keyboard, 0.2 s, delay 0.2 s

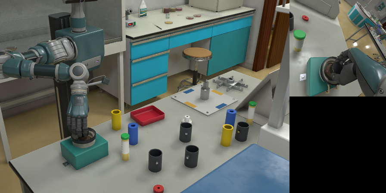R -228 682 1046, -2 100 0, 8 1 -100, 32, tips 16 24 124, 22 71 125, 4 72 126, -12 65 121, -27 67 110. Base. Camera 1656, 1 45 89, 100 -1 0

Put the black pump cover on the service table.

> a1 r1 w1 q18 x15
